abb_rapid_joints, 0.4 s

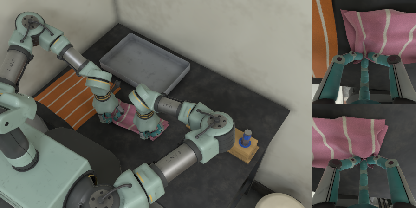R joints 90 27 -102 117 -124 95 -2, 411 -79 14, 1 0 -100, -43 -90 -1, 9, tips 0 -18 145, 15 8 142, 2 -2 143. L joints 104 24 -120 121 -112 74 18, 396 92 14, 0 0 -100, 57 -82 0, 9, tips 0 20 144, 13 -5 143, -4 0 144. Torso joints 304. Base. Camera -114 -519 1153, 47 35 -81, 54 -84 -5
T_ROB_R: MoveAbsJ [90.5,26.6,-101.9,117.2,-124.4,94.8,-2.1], vmax, fine, tool0;
T_ROB_R: g_MoveTo 9.4;
T_ROB_R: Set_thumb [0.0,-18.3,144.8];
T_ROB_R: Set_index [14.7,7.8,142.5];
T_ROB_R: Set_middle [2.3,-2.1,142.8];
T_ROB_L: MoveAbsJ [104.1,24.0,-119.8,120.9,-111.8,74.0,17.7], vmax, fine, tool0;
T_ROB_L: g_MoveTo 8.6;
T_ROB_L: Set_thumb [0.0,19.8,144.4];
T_ROB_L: Set_index [12.6,-4.8,143.2];
T_ROB_L: Set_middle [-3.7,0.2,143.9];
Set_torso [304.3];
Set_base [0.0,0.0,0.0];

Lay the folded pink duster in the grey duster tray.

T_ROB_R: MoveAbsJ [93.2,26.6,-100.6,116.2,-120.7,96.9,-4.8], vmax, fine, tool0;
T_ROB_R: g_MoveTo 0.0;
T_ROB_R: Set_thumb [0.0,-6.5,139.5];
T_ROB_R: Set_index [4.5,2.4,137.5];
T_ROB_R: Set_middle [15.5,-9.4,132.4];
T_ROB_L: MoveAbsJ [106.9,24.4,-118.5,120.4,-108.2,76.0,14.7], vmax, fine, tool0;
T_ROB_L: g_MoveTo 0.0;
T_ROB_L: Set_thumb [0.0,9.5,140.1];
T_ROB_L: Set_index [-0.5,0.0,136.4];
T_ROB_L: Set_middle [12.1,6.7,133.5];
Set_base [-0.1,0.0,0.0];
